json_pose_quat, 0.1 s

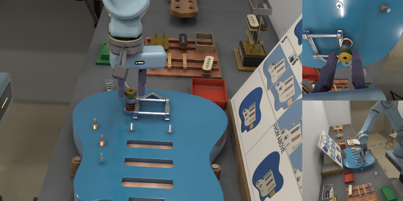R 471 4 99, -1 1 -100, -98 -20 1, 28. Base. Camera 525 -871 583, 0 87 -50, 100 2 4
{"arm": {"position": [0.471, 0.004, 0.099], "rotation": [0.000, -0.774, 0.633, 0.005], "gripper": 0.028}, "base": [0.000, 0.000, 0.000]}

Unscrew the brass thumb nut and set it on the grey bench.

{"arm": {"position": [0.471, 0.012, 0.099], "rotation": [-0.001, -0.591, 0.807, 0.001]}}
